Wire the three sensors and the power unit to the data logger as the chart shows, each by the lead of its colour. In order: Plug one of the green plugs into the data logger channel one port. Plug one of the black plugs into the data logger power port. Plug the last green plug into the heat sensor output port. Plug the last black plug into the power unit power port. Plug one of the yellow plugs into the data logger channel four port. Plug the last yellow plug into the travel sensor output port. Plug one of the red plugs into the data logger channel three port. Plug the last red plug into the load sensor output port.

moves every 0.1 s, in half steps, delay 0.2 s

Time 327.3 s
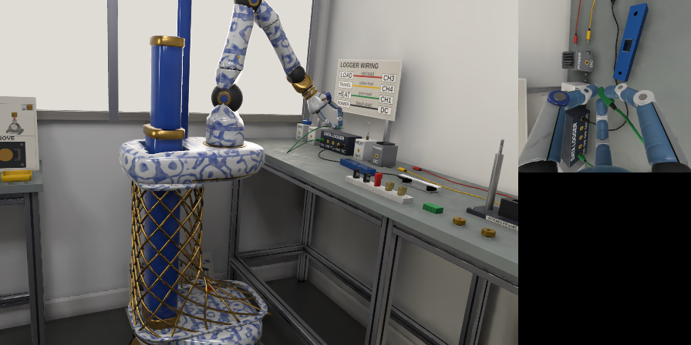C514 R582545668569572499428569500013t500480647i512502644m488501644e492440641

R538528542502462500500e570520470
R538532542502462500500
R538536542502464500500
R538540540502468500500
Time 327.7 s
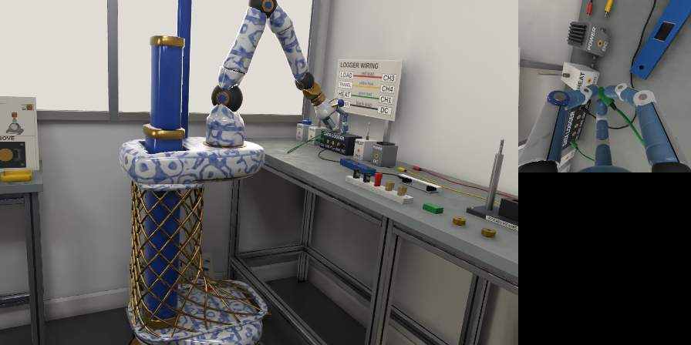C514 R591552678566573519431568478013t500481647i512502644m488501644e505444635

R537546534502474500500
R533550526502482500500
R528546517502490500500
R522540510
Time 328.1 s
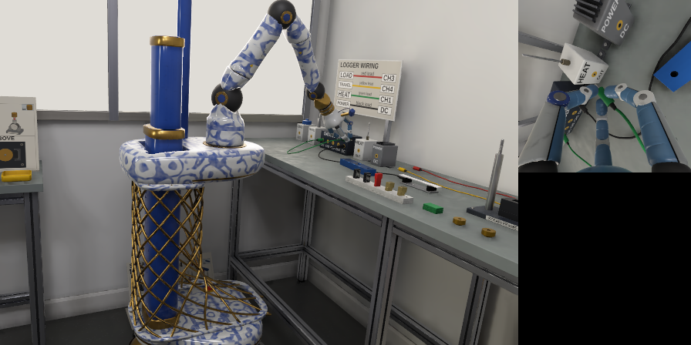C514 R599562685561573530435568466013t500480647i512502644m488501644e522453629

R513526506
R506514501
R502504500
R502502500
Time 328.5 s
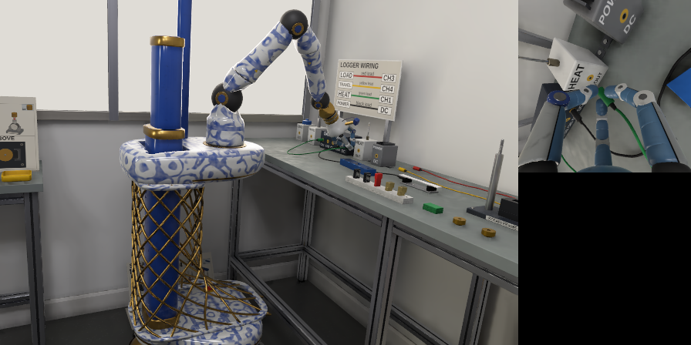C514 R601567686561573531435568466013t500481647i512502644m488501644e529458627

hold
hold
hold
R507504505
R514508512502498498500
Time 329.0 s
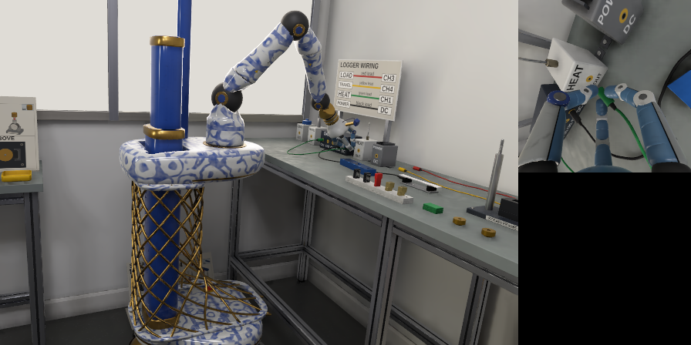C514 R601567685561573531435569467013t500481647i512502644m488501644e529459627

R517510515
R515508513502498500500
R512506510
R508506509
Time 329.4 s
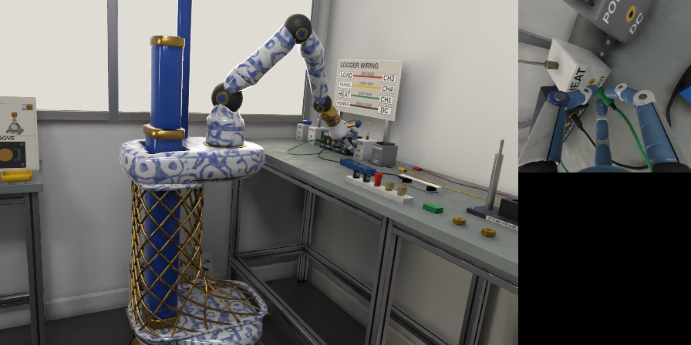C514 R605569688561572532436569466013t500480647i512502644m488501644e533462628

R505504507
R505502507
R507500505
R507500503500500498500
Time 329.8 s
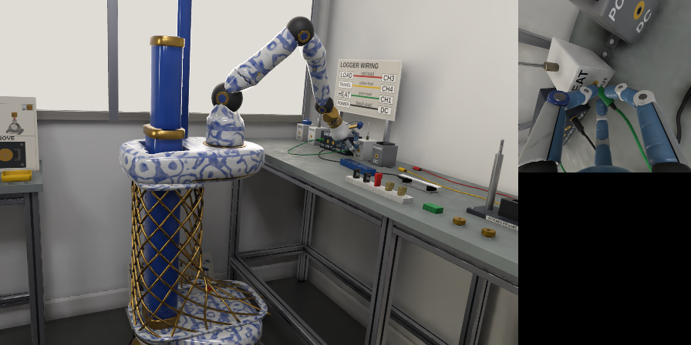C514 R606570690561572533436569466013t500481647i512502643m488501644e534463628

R506502501506500487500
R506504501514500475500
R508502500519500470500
R509500502518500468500
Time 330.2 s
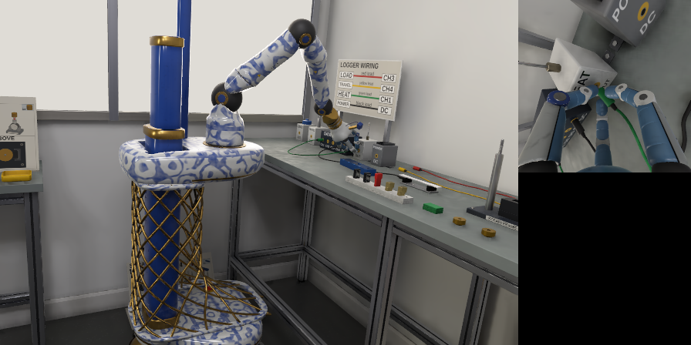C514 R607570690567565535443576469013t500481647i512503643m488502644e538468622

R509500504518500466500
R507502505518500466500
R507502505517500472500
R507500505512500479500
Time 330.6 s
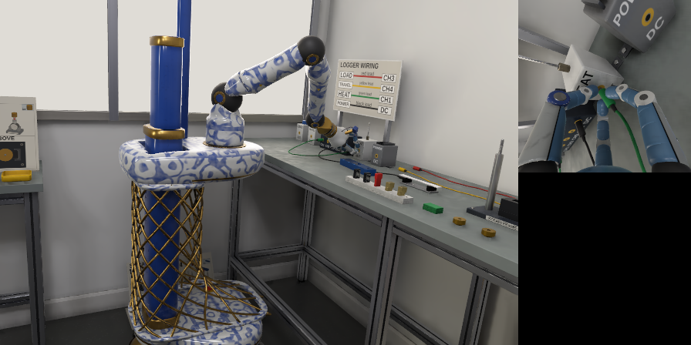C514 R608570690579544542461590479013t500481647i512503643m488503644e545482611

R507498503508500486500
hold
hold
Rt500491500i503503499m498502499
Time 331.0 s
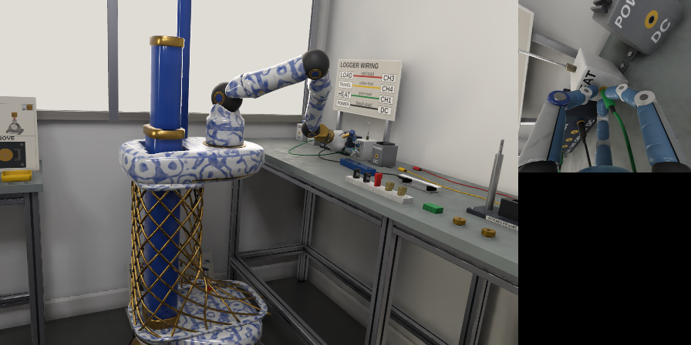C514 R608570690583534544470594484013t500481647i512503643m488503644e547490607

Ri507504499m493504499
Rt500490500
Rt500485501i507504499m493504499
Rt500482502i508505500m492505500
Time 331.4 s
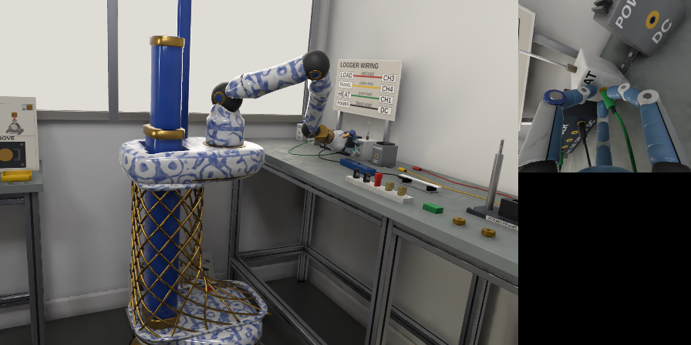C514 R609570691583534544470594484022t500478645i516506642m484506643e547490607

Rt500480502i505503500m494503500
Rt500480504m497502501
Rt500483505i500500501
Rt500491506
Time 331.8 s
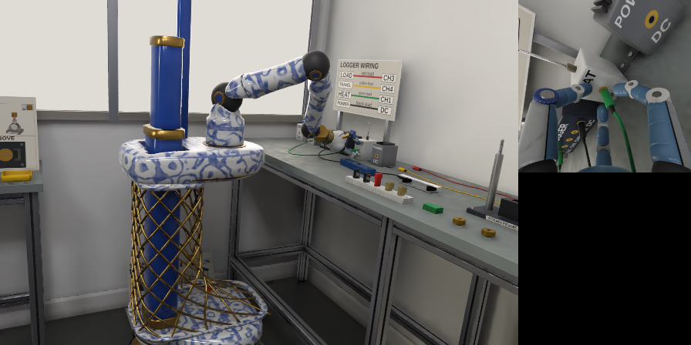C514 R608570690583533544470594484038t500469644i523510642m477510642e547490607

Rt500498505
Rt500501505
Rt500502504
R509506504498500502500t500504499i503505504m498505504
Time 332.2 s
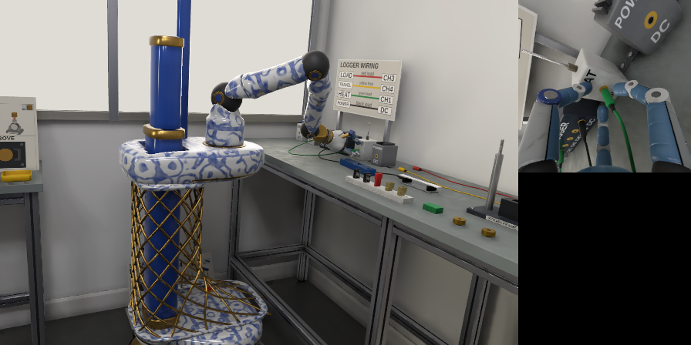C514 R608569690584533544471595485036t500472648i522510643m477510643e547490607

R502512502498502502500t500507498i498502504m503502503
R495514497498504502500t500510498i494499503m507499503
R491510496t500506500i491496501m509496501
Rt500505500i490495500m510494500
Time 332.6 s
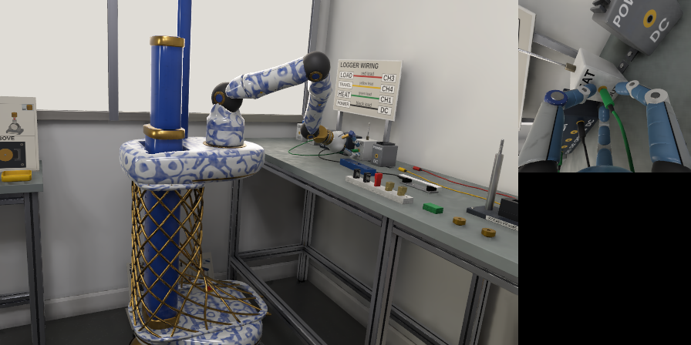C514 R608571690584533543470594485030t500481647i522512647m478512646e548491608

Rt500502499i498499499m502499499
Rt500511494i490494493m510494493
Rt500520489i481489486m519489486
Rt500526484i474485480m526485480
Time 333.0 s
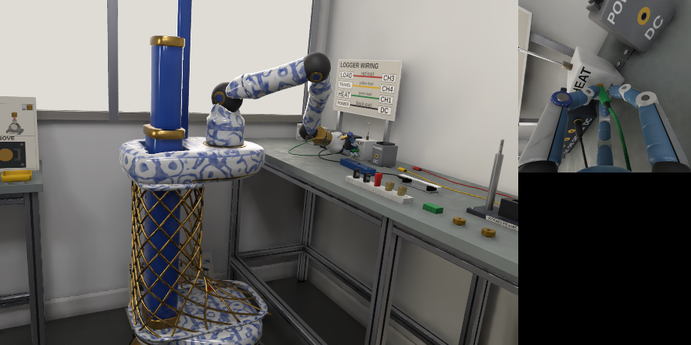C514 R607571690584534543470594485016t500484647i514508645m486508645e548491608

Rt500524485i478487483
Rt500524485i478487483
R500502502
R503500504t500523486
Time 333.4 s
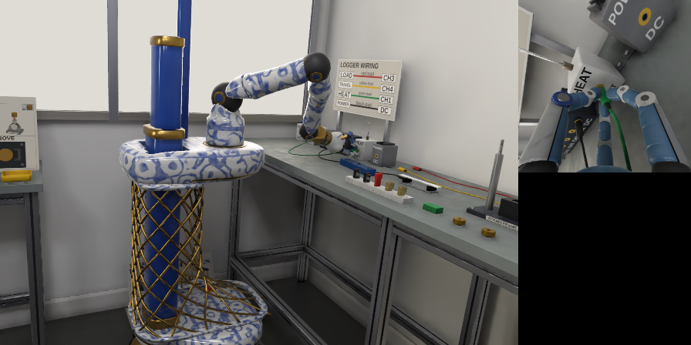C514 R607571690584533543470594485009t500487645i510506642m489506643e548491608

R507500505i478487484
R511500506
R512502510
R514502512
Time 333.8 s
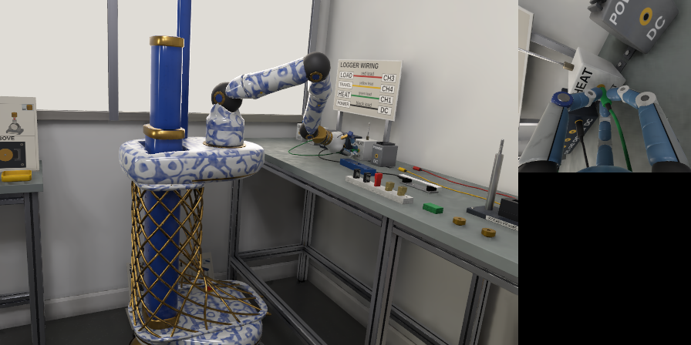C514 R608571690584534542470594485009t500488645i510506642m489507643e548491608

R518502507
R519502504
R518506507
R510508508
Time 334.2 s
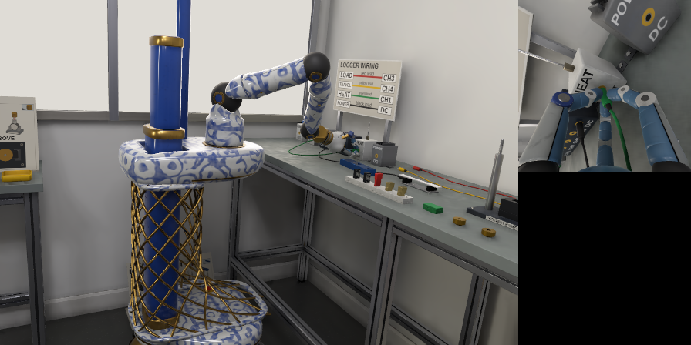C514 R609571691584534542470594485009t500488644i510507642m490508643e548491608

R512506510
R512504508
hold
hold
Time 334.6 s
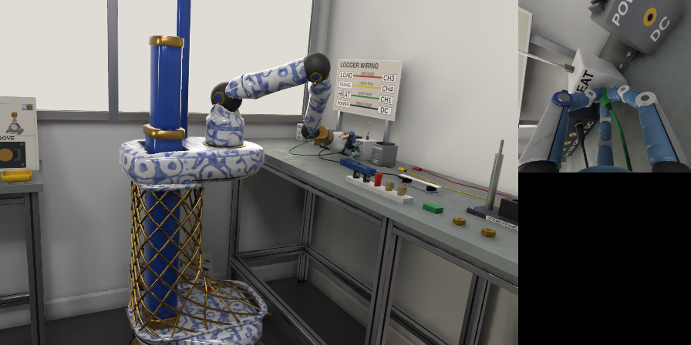C514 R609571691584533542470594485009t500488644i510506642m490508643e549492609

R505504503
R498504500
R498504500e499494506
Re501496508
hold
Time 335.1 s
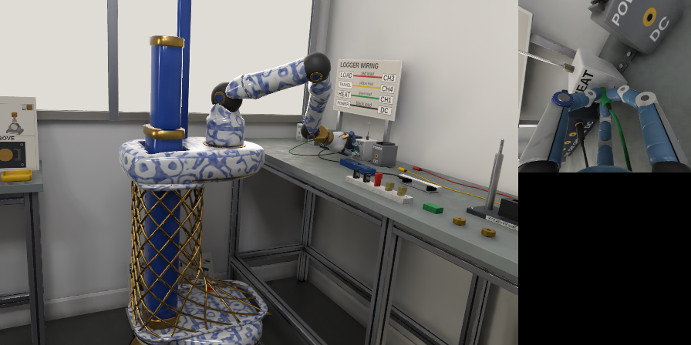C514 R609571691584533542470594485009t500488645i510506643m490507643e548491609

hold
Rt500518490i482490488m518489488
Rt500506497i494496497m506496497
Rt500499500i501500500m499500500
Ri501501500m499501500
Rt500499500i501501500m499501500
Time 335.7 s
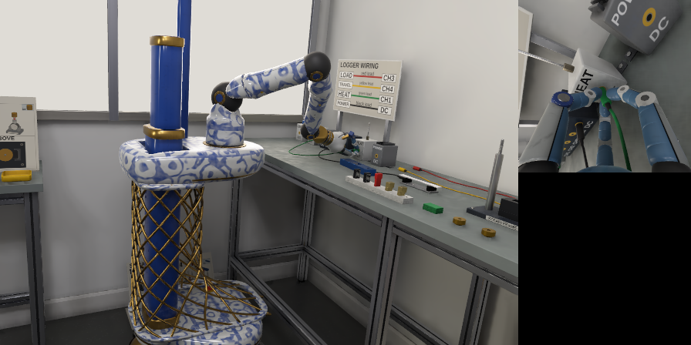C514 R608571691584533542470594485012t500485646i512506643m488507643e548491609

Rt500499499i501502500m499502500
Rt500498499i502502500m498502500
hold
Ri501500500m500500499
Ri499499500m501499500
hold
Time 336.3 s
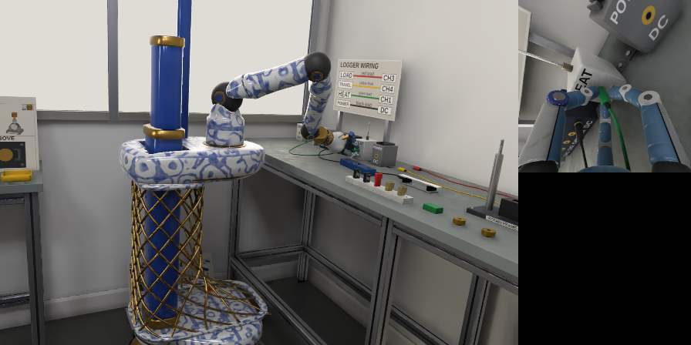C514 R609571691584534542470594485016t500482645i513507643m487509643e549491609

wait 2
R500496500t500501500
R498492498
R491482496
R484470493
R475454486500502500500
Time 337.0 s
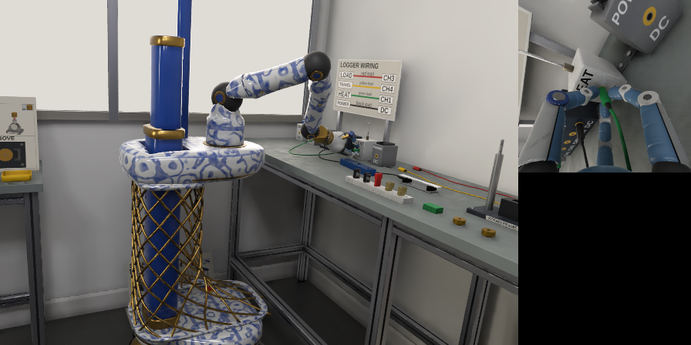C514 R608570691584534543470594485016t500483645i513507643m487508643e548489609

R466444482m501500499
R467440474500504502500t500496501i502502501m497501501
R471444467498510502500t500495501i504503502m495502502
R488460459497518505500t500495502i505504503m494502503
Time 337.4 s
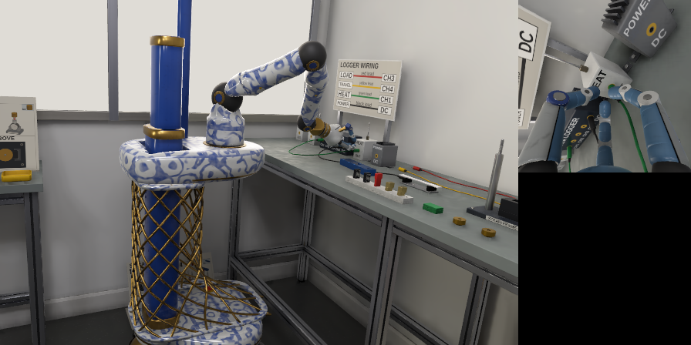C514 R602560688584534542469594485015t500483645i513507643m487508643e540478606

R506476456497526507500i505503502m496502502
R519488452498532509500
R523494451496536511500t500499500i502501501m498501501
R527498450496538511500
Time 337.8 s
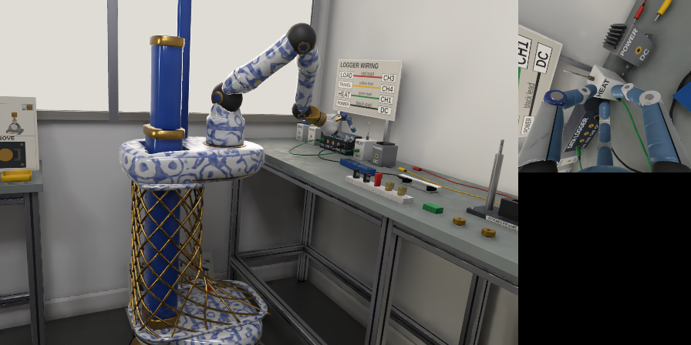C514 R601553678588538529464592489027t500478647i518511646m482510646e533468608

R529500450498538511500
R529502450498538511500
R529504450498538513500
R529506452500536512500
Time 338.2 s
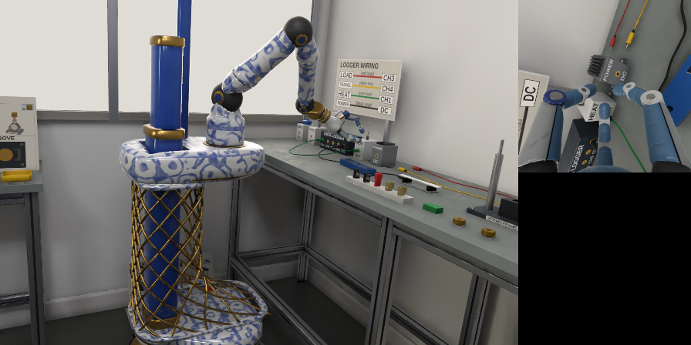C514 R606553667589545504455589498029t500477646i520511647m481511647e531464613

R529508450502536512500
R529512448502538510500
R529512448502538510500
R531514449502536512500
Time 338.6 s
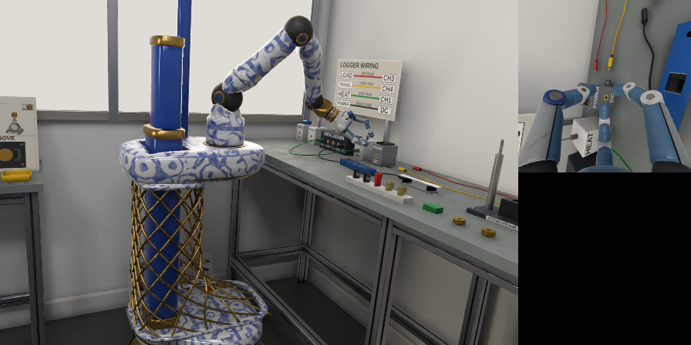C514 R612554655583553482449585512030t500477646i520511647m480511647e533465616

R531516447502536512500
R529518448504536509500
R529520448504536509500e526532497
R529522448506536509500e528538495
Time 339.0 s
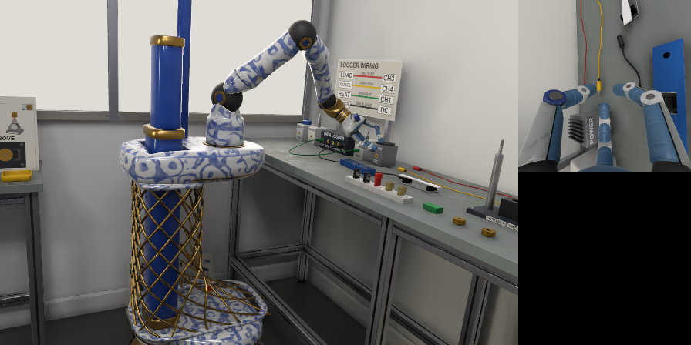C514 R618558643571559463448580528030t500477646i520511647m480511647e537469617

R529524448506536509500
R526522454505532507500
R521518461505526505500
R515512473503518504500
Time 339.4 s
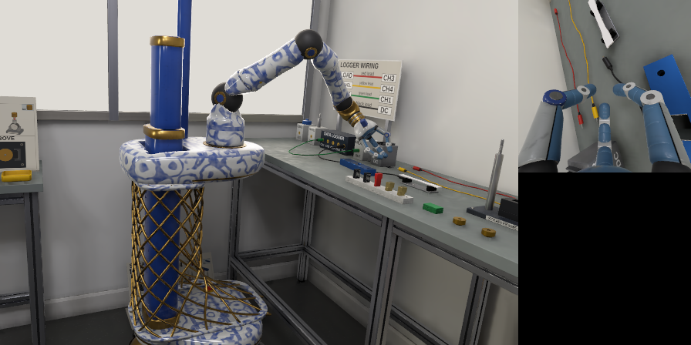C514 R623563632555566449452575545030t500477646i520511647m480511647e543476616

R508506486502510502500
R503500495
R500500498
hold
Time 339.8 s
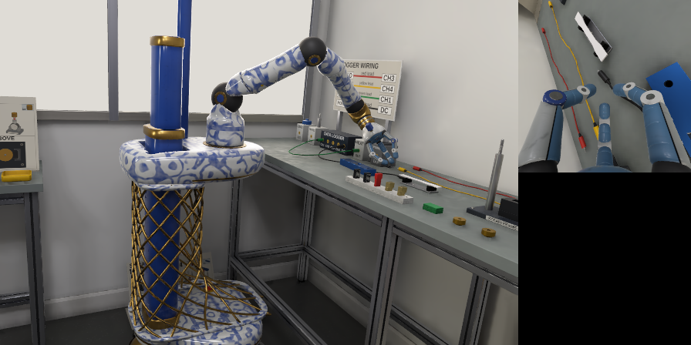C514 R626565627547568445456573552030t500477646i520511647m480511647e545479616

R500500500
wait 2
R510508490
R521516480498502500500
R531524470498506500500
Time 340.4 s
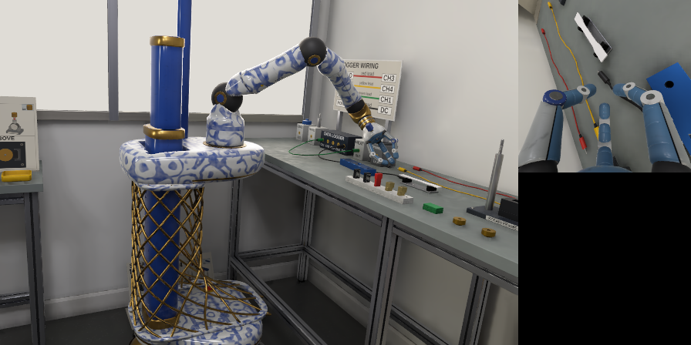C514 R626566627548568445456573552030t500477646i520511647m480511647e545480616

R536526465500506498500
R532528467500504498500
R527530470
R517526483500502500500
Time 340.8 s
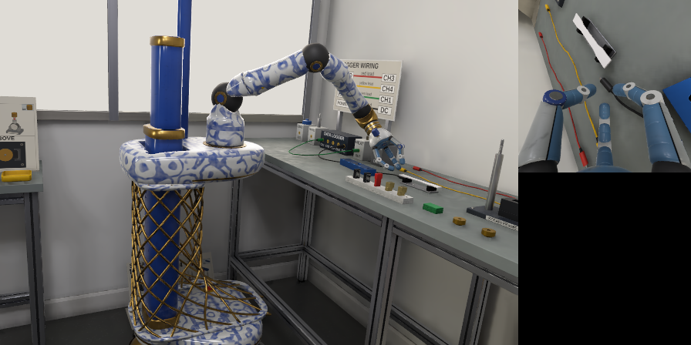C514 R632571620546568442458573553030t500477646i520511647m480511647e548486615

R508522490
R502516498
R500512500e503512493
R500510500
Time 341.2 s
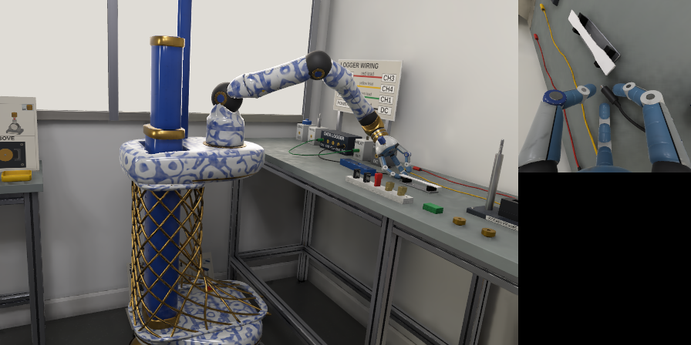C514 R635576617545568442458573554028t500477646i519510646m481510646e550490615

Ri501504501m499504501
R502508498i501505501m499505501
Ri501506501m499506501
Rt500504500i491499501m508498501
Ri488496497m512496497
